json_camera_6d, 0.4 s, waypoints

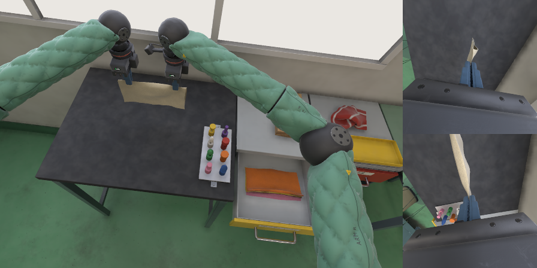R -93 -175 812, -7 51 86, 8 -86 51, 2. L -261 -194 808, -8 51 86, 9 -85 51, 2. Base. Camera 1709, 7 -51 -86
{"right": {"position": [-0.093, -0.175, 0.812], "rotation": [-0.994, -0.109, -0.020, 0.084, -0.855, 0.512], "gripper": 0.002}, "left": {"position": [-0.261, -0.194, 0.808], "rotation": [-0.993, -0.117, -0.024, 0.088, -0.853, 0.514], "gripper": 0.002}, "base": [0.000, 0.000, 0.000]}

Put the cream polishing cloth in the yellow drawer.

{"right": {"position": [-0.096, -0.175, 0.814], "rotation": [-0.994, -0.107, -0.017, 0.083, -0.854, 0.513], "gripper": 0.000}, "left": {"position": [-0.264, -0.194, 0.811], "rotation": [-0.993, -0.115, -0.021, 0.088, -0.852, 0.516], "gripper": 0.000}, "base": [-0.005, -0.011, 0.000]}
